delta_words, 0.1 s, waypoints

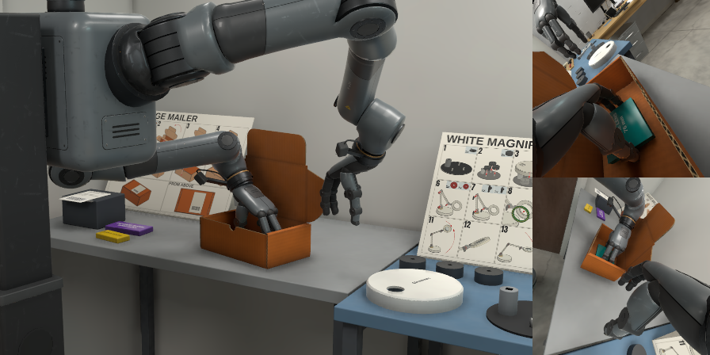R 158 362 1509, 1 100 2, -46 -1 89, 73, tips 17 2 123, 28 91 125, 6 92 125, -13 40 67. L -21 475 1667, 1 100 0, -76 1 65, 81, tips 17 3 124, 28 -94 125, 6 -94 124, -14 -43 56. Base. Camera 494, 0 19 98, 100 -1 0

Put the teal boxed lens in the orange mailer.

R right 0 ccw 1 close 1t500500500i500500500m500500500r500500500 L right 0 tipleft 1 open 5t500503500i500497500m500497500r500501501 B500500500
